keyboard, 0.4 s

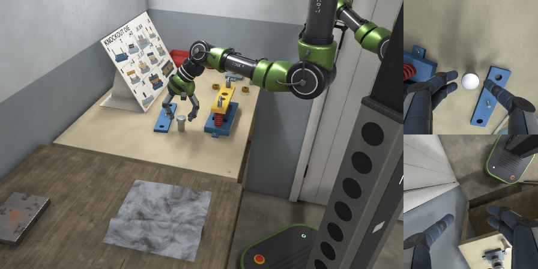R 532 504 1418, 0 100 0, -50 0 -87, 60, tips 0 -39 145, 12 38 146, -12 38 146. L -48 611 1018, 0 100 0, -100 0 -6, 46, tips 0 32 145, 12 -31 146, -12 -31 146. Base. Camera 671, 2 56 83, 100 -4 0

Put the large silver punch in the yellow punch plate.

L> x1 middle 0 -1 0
